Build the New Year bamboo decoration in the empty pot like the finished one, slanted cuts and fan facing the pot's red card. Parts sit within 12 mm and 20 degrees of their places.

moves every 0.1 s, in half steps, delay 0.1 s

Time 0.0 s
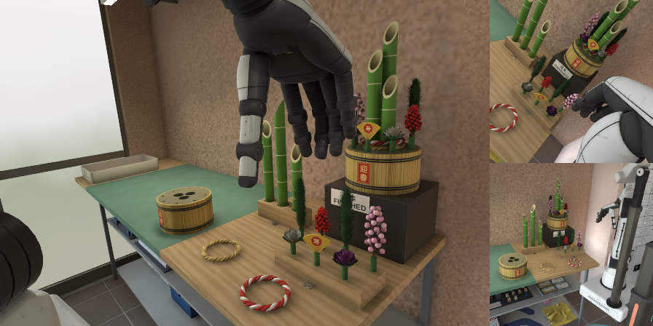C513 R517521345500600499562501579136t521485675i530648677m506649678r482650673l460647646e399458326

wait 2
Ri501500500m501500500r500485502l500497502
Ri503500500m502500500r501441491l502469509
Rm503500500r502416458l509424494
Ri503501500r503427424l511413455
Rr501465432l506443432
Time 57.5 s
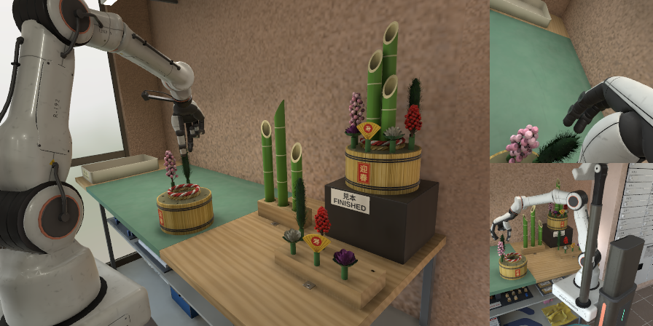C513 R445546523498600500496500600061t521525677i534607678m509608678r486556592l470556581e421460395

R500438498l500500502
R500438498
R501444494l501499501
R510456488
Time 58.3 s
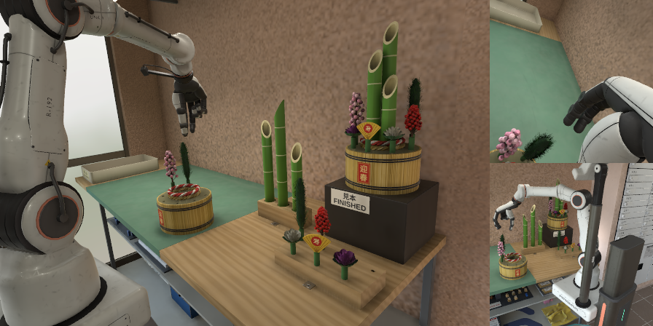C513 R452528517498600501501499600063t521525677i534609678m509609678r486557593l470556584e420458389

R578496426500518500500
R580500424498518500500
R581500421498520498500
R582502423498522498500
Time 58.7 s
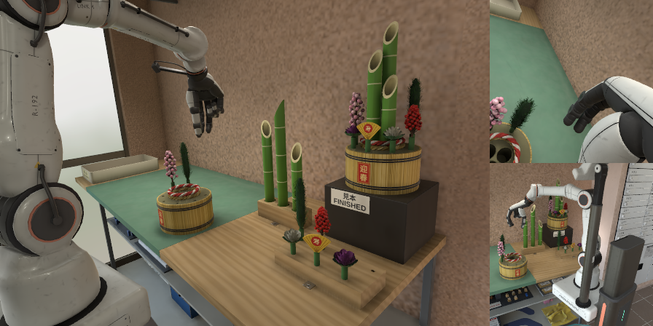C513 R468527501498600501514499599063t521524677i534609678m509609678r486557593l470556585e419456379

R580504426498522498500
R582506423498522498500
R582506423498524498500
R580510426498524498500
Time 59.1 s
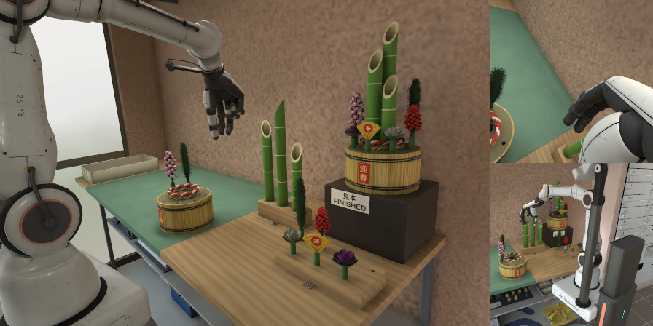C513 R486528485498600502531499595063t521524677i534609678m509609678r486557593l470556585e416455372

R580512424498524498500
R578512426498524498500
R580514426495526497500
R580516426495526497500
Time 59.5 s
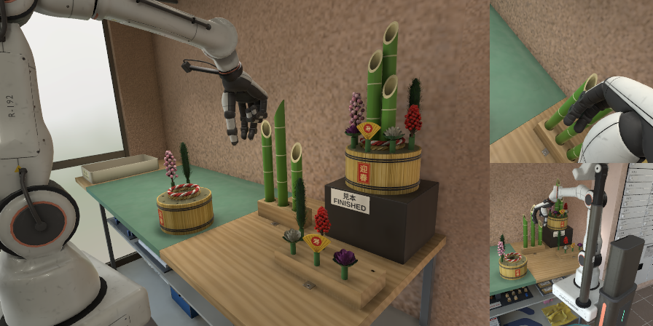C513 R503531469498600502548499588063t521524677i534609678m509609678r486557593l470556585e415455370

R580518426498524498500
R580522426498524498500
R580526426498524498500
R578528428498524498500
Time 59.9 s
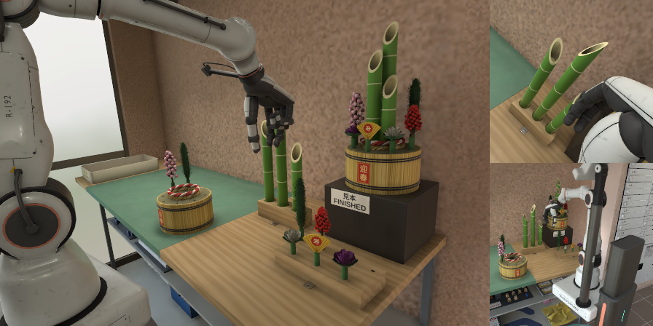C513 R520535453498600501563500578063t521524677i534609678m509609678r486557593l470556585e416455370

R576532428498522498500
R575538430497520496500
R575544430497520496500
R569552435498520498500
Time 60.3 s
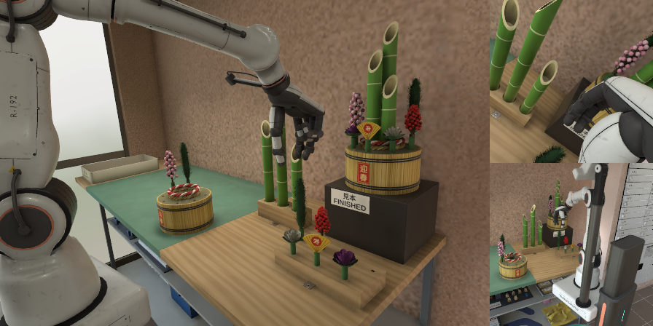C513 R536543437499600501574500567063t521524677i534609678m509609678r486557593l470556585e422456371

R564562440498520498500
R550572452498518498500
R535576465497514496500
R518562483497508496500
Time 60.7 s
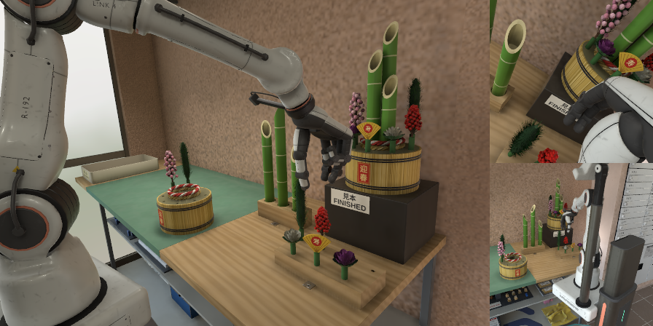C513 R548557425498600500583501556063t521524677i534609678m509609678r486557593l470556585e431457373

R505544495499504496500
R498524500500502498500
hold
hold
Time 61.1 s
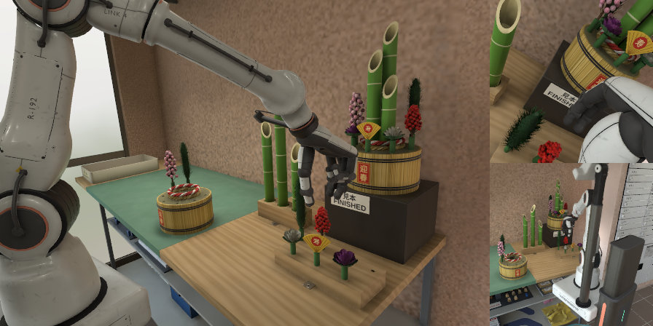C513 R550565424499600500585500553063t521524677i534609678m509609678r486557593l470556585e435459374

hold
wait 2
R496500501
hold
hold
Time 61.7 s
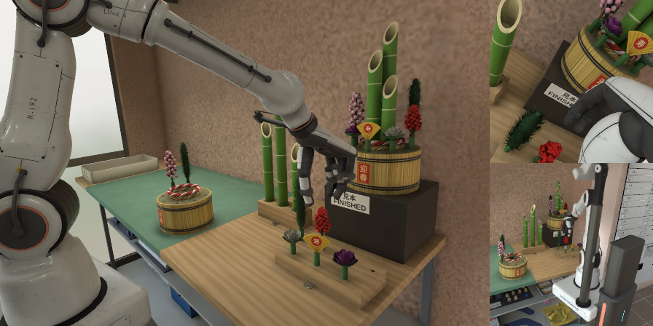C513 R550565424500600500585500553063t521524677i534609678m509609678r486557593l470556585e435459374

R500500500
R500510500
R502520500
R500536500
R500546500
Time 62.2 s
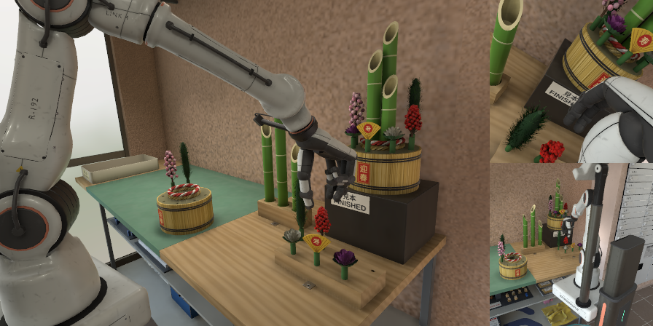C513 R550567425499600500584500554063t521524677i534609678m509609678r486557593l470556585e436459374

R498552498
R498550498t500504500i500496500m500497500
R498538498t500509500i500491500m500492500
R498522498t500513500i500487500m500488500
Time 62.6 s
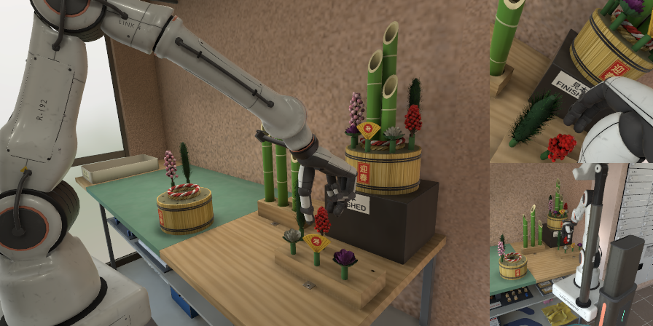C513 R550578425499600500584501554063t521525677i534609678m509609678r486557593l470556585e441461376

R498510498t500511500i500489500m500488500
R498508500t501504499i500497499m500499499l500500499
Ri500497500m500499500l500499500
Rt500501499m500499500
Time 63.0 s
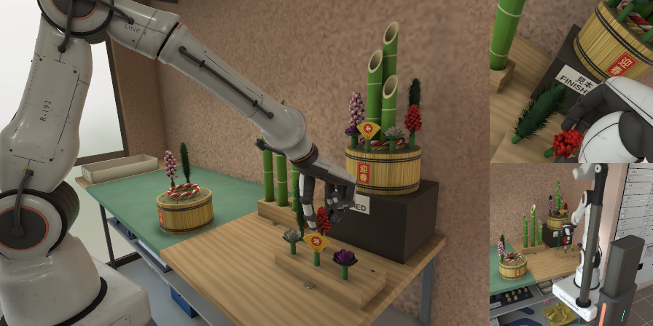C513 R550582425500600500584500554038t521537677i534597678m509596678r486557593l470556585e443461376

Rt500505499i499495499m500495499r499501498l501500498
Rt500507499m500496499r500500496l501501496
Rt501507499r500500496
Rr500500496l501501496
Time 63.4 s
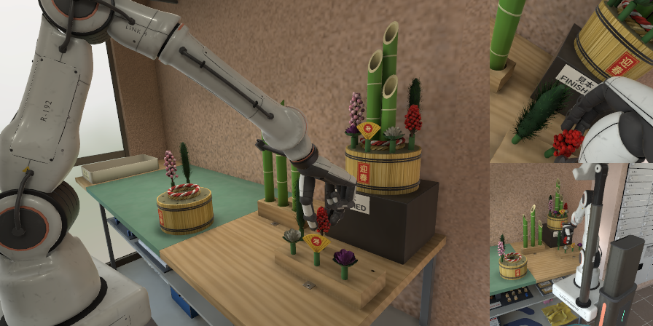C513 R550582425500600500584500554036t521537676i534595678m509594677r486557591l470556583e443461376

Rt501505499i500496499r500500496l501501496
Rr500500496
Rr500501496l500501497
R498494498r499501497l500501497
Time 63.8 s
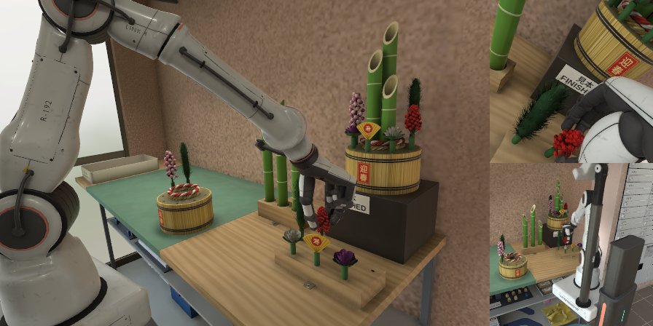C513 R550582425500600500584500554036t521538676i534596678m509594677r486557586l470557578e443461376

R498476498
R498456498r499502498l500501498
R498440498
R497434496500502500500
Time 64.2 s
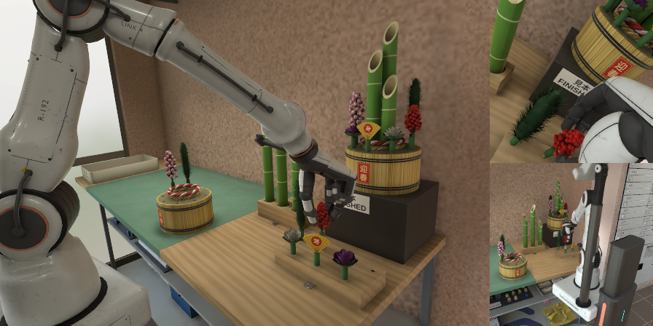C513 R550578425500600500584500554036t521538676i534596678m509594677r486558583l469558575e441460376

R486424488
R473414482500504502500r500501499
R457408484498502502500
R443414494498498502500
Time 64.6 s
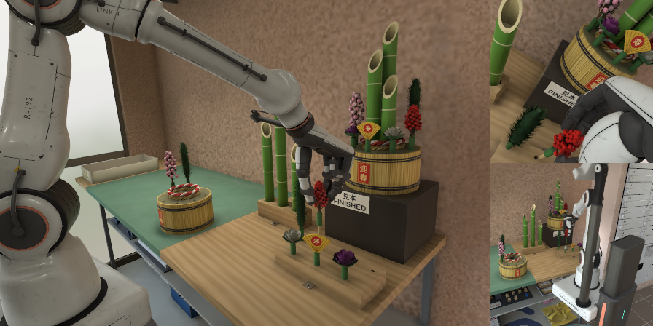C513 R547562422500600501586500552036t521538676i534596678m509594677r486559582l469559574e431457372

R428422508498494502500
R419436524498488502500
R413452541498482502500
R411466554498478502500
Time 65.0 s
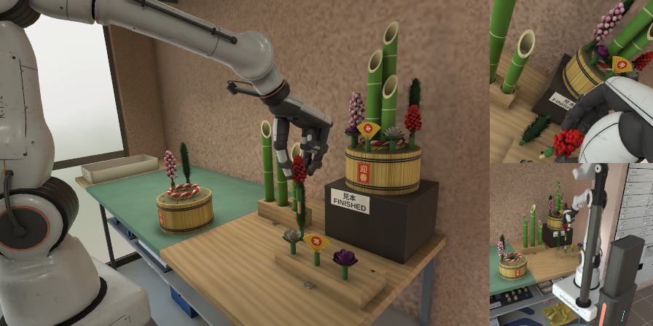C513 R533545424500600500584500555036t521538676i534596678m509594677r486560582l469559574e415455368

R412478563500476502500
R413488569500474502500
R419496568502472502500t502505500
R417500571502470502500
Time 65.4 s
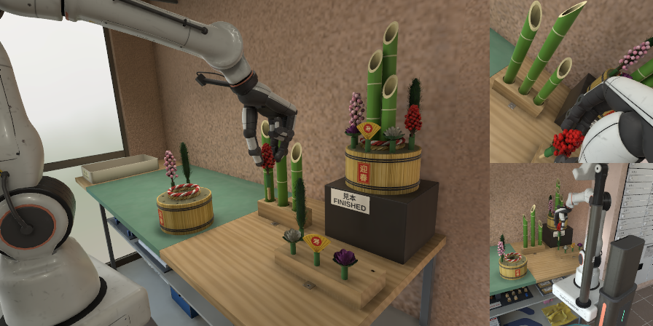C513 R515540437501600499573500568036t521538676i534596678m509594677r486560582l469559574e405455363

R417504571502470502500
R419506570502472502500
R418508573504470501500
R419508570504470501500
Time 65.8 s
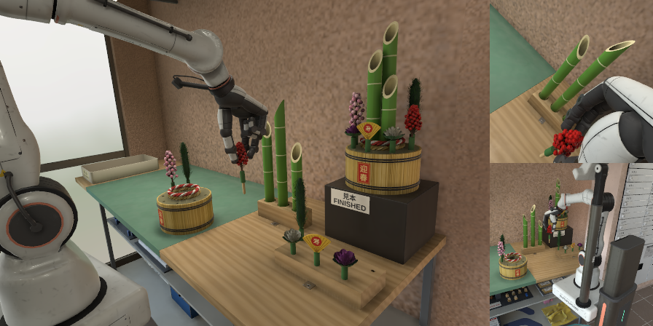C513 R498541452502600499557500582036t522538677i534596678m509594677r486560582l469559574e403456360

R419512568503472504500
R415514569503472504500
R417514567504472501500
R417514565505474503500
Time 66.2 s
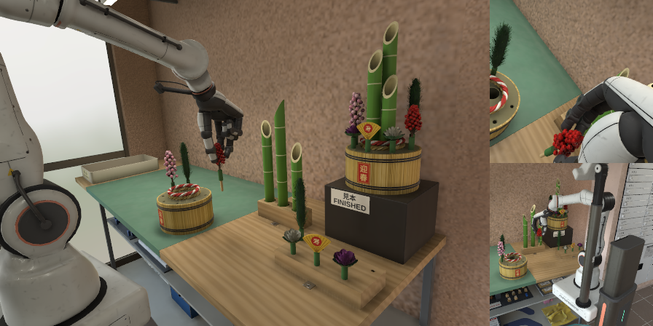C513 R481543467502600499538500592036t522538677i534596678m509594677r486560582l469559574e405455360

R415518565503474504500
R420520562501476504500
R433522550501480504500
R451526538502486502500
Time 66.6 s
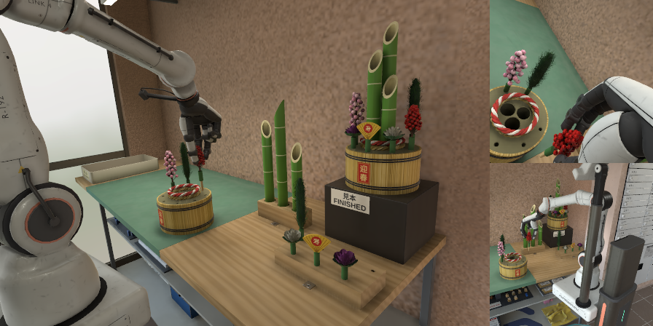C513 R463546482501600500520500598036t522538677i534596678m509594677r486560582l469559574e409455363

R471532520502492502500
R489532508
R498522500
hold
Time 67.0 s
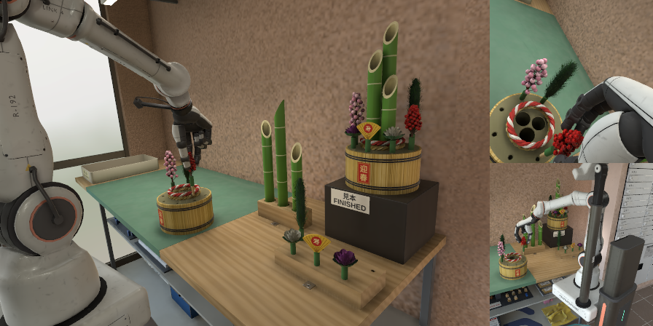C513 R456553487500600499513501599036t522538677i534596678m509594677r486560582l469559574e412455367

hold
hold
hold
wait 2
R502498498
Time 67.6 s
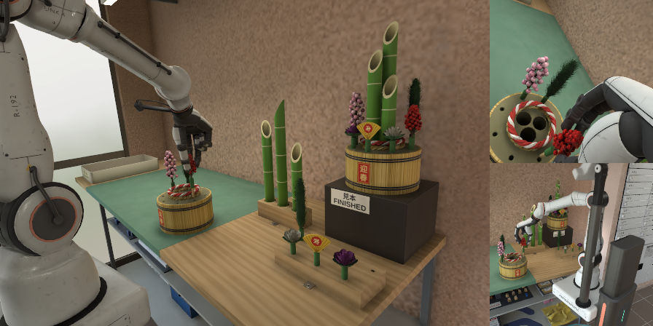C513 R456554487500600500513500599036t522538677i534596678m509594677r486560582l469559574e412455367

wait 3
R501502496
R503506493
R503508493
R501508496
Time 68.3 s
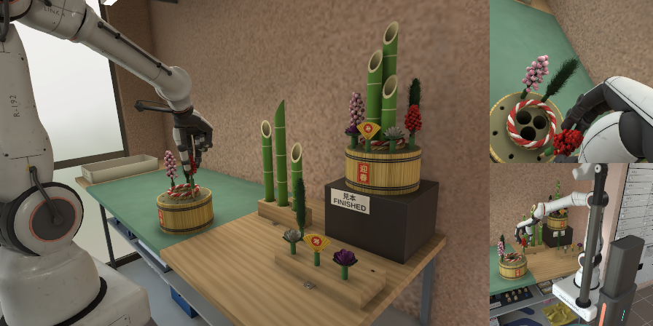C513 R457554487500600500514500599036t522538677i534596678m509594677r486560582l469559574e412455367

R502508498
R500508498
R500508498t500506499i499496500
R500508498
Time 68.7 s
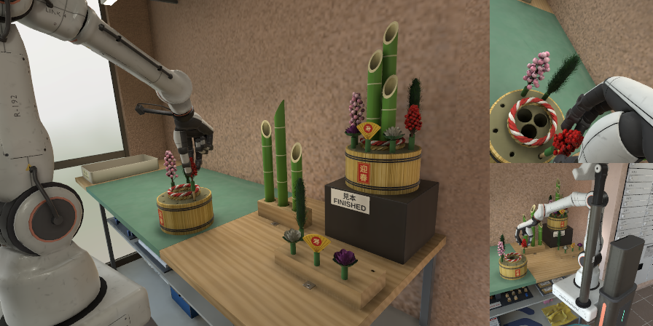C513 R457556486500600500513500599036t522538677i534596678m509594677r486560582l469559574e412455368

R502506498
hold
hold
hold
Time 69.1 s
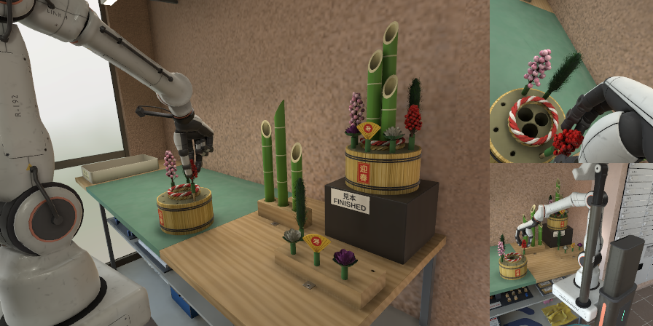C513 R457558486500600500513500599036t521538677i534596679m509594677r486560582l469559574e412455368

R498506498
R496512501498500498500
R496516501
R498516498
R500516498
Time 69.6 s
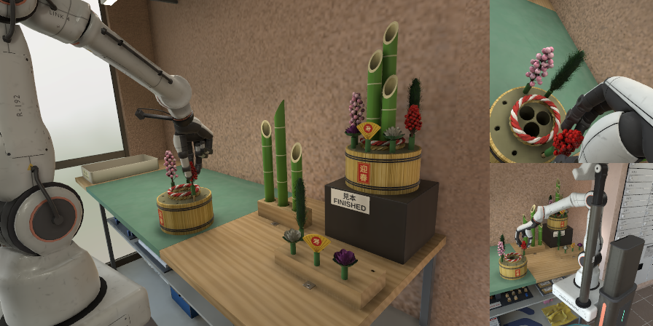C513 R456560487501600499514501599036t521538677i534596679m509594677r486560582l469559574e413455370

R500516498
R500514498
R502510498
R502504498
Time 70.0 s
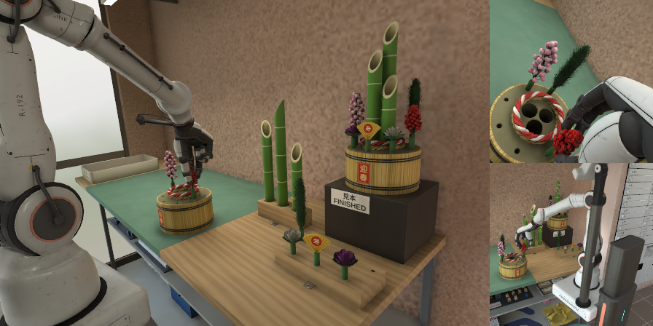C513 R456564487501600499513501599036t521538677i534596679m509594677r486560582l469559574e414455371

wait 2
Rt501503499i500498499
Rt500500499i500499500m500499500
Rt500499500i500501500m500501500
Rt500498500i500502500m500502500
Rt500498500i500503500m500503500
